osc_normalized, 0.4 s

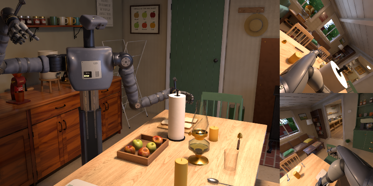R 496 -311 691, 33 69 -64, 92 -38 6, 96, tips 15 -12 123, 21 106 124, 4 106 125, -13 107 122, -28 104 102. L 231 569 277, 77 -64 1, -64 -77 0, 96, tips 15 37 106, 21 -130 107, 4 -130 108, -12 -131 105, -30 -123 86. Camera 1838 -198 746, -93 28 -24, 29 96 0

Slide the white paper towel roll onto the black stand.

[0.000, 0.000, 0.000, 0.000, 0.000, 0.000, -1.00, 0.000, 0.000, 0.000, 0.000, 0.000, 0.000, 0.000, 0.000, 0.000, 0.000, 0.000, 0.000, 0.000, 0.000, 0.000, -0.352, 0.293, 0.347, 0.000, 0.000, 0.000, -1.00, 0.000, 0.000, 0.000, 0.000, 0.000, 0.000, 0.000, 0.000, 0.000, 0.000, 0.000, 0.000, 0.000, 0.000, 0.000]
